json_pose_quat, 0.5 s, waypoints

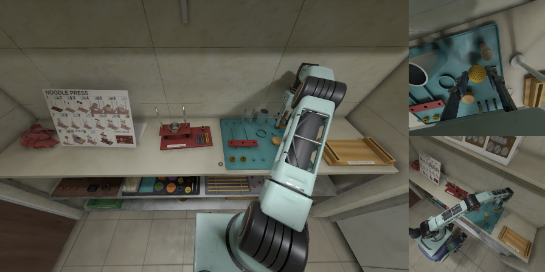R 587 -312 66, -14 0 -99, 3 -100 -1, 50. Base. Camera -2 137 616, 65 1 -76, 2 -100 0
{"arm": {"position": [0.587, -0.312, 0.066], "rotation": [0.003, -0.997, -0.015, 0.070], "gripper": 0.050}, "base": [0.000, 0.000, 0.000]}

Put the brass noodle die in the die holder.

{"arm": {"position": [0.570, -0.116, 0.096], "rotation": [0.001, -0.991, -0.131, 0.029], "gripper": 0.045}}
